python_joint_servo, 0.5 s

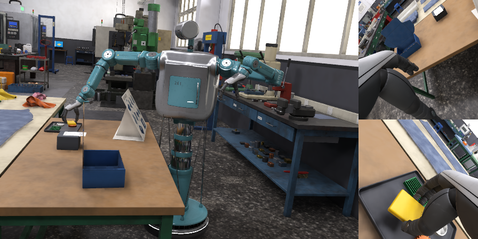R joints 62 95 -115 84 11 -19 117, 266 -698 58, 2 -3 -100, 66 -75 4, 45, tips 15 13 125, 22 72 125, 4 73 125. L joints 46 81 -27 124 100 -70 -11, 384 300 343, 0 0 -100, -64 77 0, 96, tips 15 12 123, 21 -104 125, 4 -106 125. Torso joints 385. Base. Camera 2244 406 577, -96 -19 -20, -21 97 9
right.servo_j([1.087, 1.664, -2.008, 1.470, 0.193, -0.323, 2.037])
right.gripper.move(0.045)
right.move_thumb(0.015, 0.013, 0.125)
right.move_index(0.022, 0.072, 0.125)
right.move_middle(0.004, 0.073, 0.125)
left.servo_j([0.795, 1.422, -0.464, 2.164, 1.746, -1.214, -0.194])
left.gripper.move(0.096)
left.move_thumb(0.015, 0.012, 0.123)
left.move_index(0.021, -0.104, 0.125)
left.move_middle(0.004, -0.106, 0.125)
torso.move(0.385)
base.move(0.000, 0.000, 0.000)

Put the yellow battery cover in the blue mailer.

right.servo_j([0.947, 1.849, -1.692, 1.642, 0.623, -0.379, 1.548])
right.gripper.move(0.030)
right.move_thumb(0.016, 0.034, 0.122)
right.move_index(0.021, 0.061, 0.123)
right.move_middle(0.004, 0.067, 0.124)
left.servo_j([0.796, 1.419, -0.464, 2.164, 1.744, -1.216, -0.192])
left.move_index(0.021, -0.105, 0.125)
left.move_middle(0.004, -0.107, 0.125)
